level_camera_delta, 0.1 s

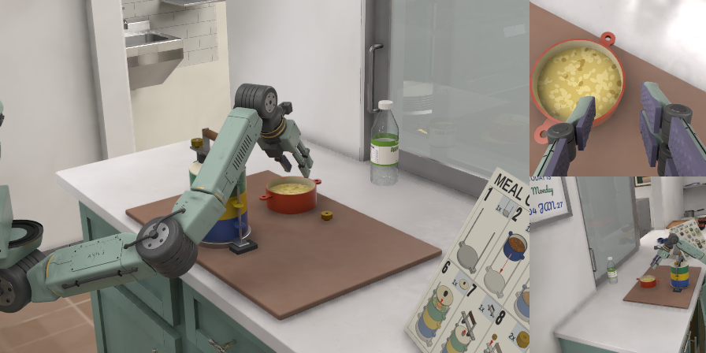R 52 642 1749, 34 78 52, 89 -9 -45, 39. Base. Camera 1819, -1 36 93, 100 3 0

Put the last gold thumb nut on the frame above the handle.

R536532489502489505500 B500500500
